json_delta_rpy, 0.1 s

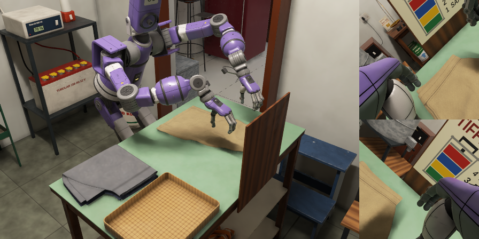R 680 -104 932, 9 -2 -100, 98 18 8, 70, tips 15 5 124, 21 89 125, 4 89 125, -13 90 122. L 669 126 933, 5 0 -100, -96 26 -5, 70, tips 15 -4 124, 21 -89 125, 4 -89 125, -13 -90 121. Base. Camera 1353 -1155 1766, -55 63 -54, 76 65 -2

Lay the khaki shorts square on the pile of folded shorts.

{"right": {"position": {"x": -9.5, "y": -8.1, "z": 1.7}, "rotation": {"roll": 0.1, "pitch": 0.4, "yaw": -0.8}, "grip": 0.72}, "left": {"position": {"x": -6.5, "y": 2.3, "z": 1.6}, "rotation": {"roll": -0.1, "pitch": -0.3, "yaw": 1.6}}}
